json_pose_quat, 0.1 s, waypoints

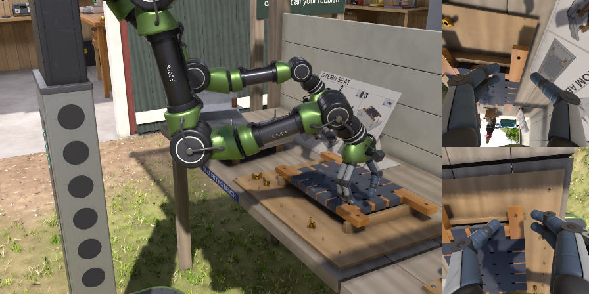R 505 -449 879, 0 -17 -99, -100 -2 1, 52, tips 0 -35 145, 12 34 146, -12 34 146. L 696 -60 891, 0 -33 -94, 100 4 -1, 51, tips 0 35 145, 12 -33 146, -12 -34 146. Base. Camera -231 -1230 1401, 39 85 -36, 91 -42 -2
{"right": {"position": [0.505, -0.449, 0.879], "rotation": [0.062, 0.712, -0.697, 0.058], "gripper": 0.052, "thumb": [0.000, -0.035, 0.145], "index": [0.012, 0.034, 0.146], "middle": [-0.012, 0.034, 0.146]}, "left": {"position": [0.696, -0.060, 0.891], "rotation": [0.117, 0.682, 0.712, -0.119], "gripper": 0.051, "thumb": [0.000, 0.035, 0.145], "index": [0.012, -0.033, 0.146], "middle": [-0.012, -0.034, 0.146]}, "base": [0.000, 0.000, 0.000]}

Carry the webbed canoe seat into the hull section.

{"right": {"position": [0.505, -0.452, 0.878], "rotation": [0.063, 0.708, -0.700, 0.061], "thumb": [0.000, -0.035, 0.146], "index": [0.012, 0.034, 0.147]}, "left": {"position": [0.703, -0.076, 0.880], "rotation": [0.121, 0.693, 0.700, -0.125], "middle": [-0.012, -0.033, 0.146]}}
